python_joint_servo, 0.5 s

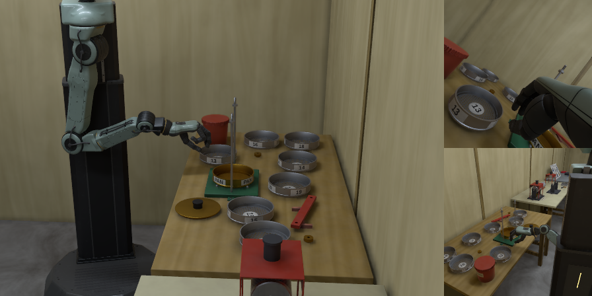R joints -63 -19 135 30 -51 -28, 175 431 101, 3 55 -83, 4 83 56, 19, tips 19 37 148, 31 75 150, 8 76 150, -13 48 79. Torso joints 588. Base. Camera 2535 28 985, -92 19 -35, 20 98 0
arm.servo_j([-1.097, -0.335, 2.357, 0.523, -0.889, -0.497])
arm.gripper.move(0.019)
arm.move_thumb(0.019, 0.037, 0.148)
arm.move_index(0.031, 0.075, 0.150)
arm.move_middle(0.008, 0.076, 0.150)
arm.move_ring(-0.013, 0.048, 0.079)
torso.move(0.588)
base.move(0.000, 0.000, 0.000)

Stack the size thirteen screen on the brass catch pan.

arm.servo_j([-1.338, -0.382, 2.333, 0.407, -0.782, -0.395])
arm.gripper.move(0.020)
arm.move_thumb(0.019, 0.036, 0.149)
arm.move_index(0.031, 0.076, 0.150)
arm.move_ring(-0.013, 0.048, 0.080)
base.move(0.000, 0.000, 0.001)
